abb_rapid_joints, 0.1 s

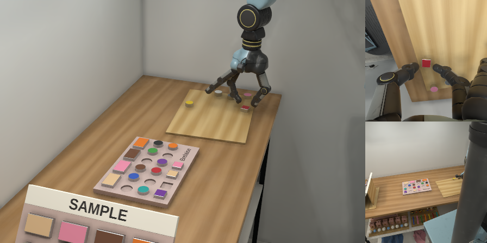R joints 37 36 2 125 -4 19 -8, 482 -297 53, 0 0 -100, 91 -41 0, 32, tips 0 -29 176, 30 125 157, 0 27 178, -30 125 157. Torso joints 532. Camera 583 1146 694, 7 -89 -46, -100 -9 3
MoveAbsJ [36.9,35.8,2.1,125.4,-3.7,18.9,-7.8], vmax, fine, tool0;
g_MoveTo 32.4;
Set_thumb [0.0,-29.1,176.0];
Set_index [30.3,124.6,157.0];
Set_middle [0.0,26.6,177.8];
Set_ring [-30.3,124.9,156.8];
Set_torso [532.1];

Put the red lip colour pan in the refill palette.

MoveAbsJ [36.2,37.4,1.5,125.0,-3.9,17.9,-7.4], vmax, fine, tool0;
g_MoveTo 32.5;
Set_thumb [0.0,-29.0,176.2];
Set_index [30.3,124.3,156.8];
Set_middle [0.0,26.7,178.0];
Set_ring [-30.3,124.9,157.0];
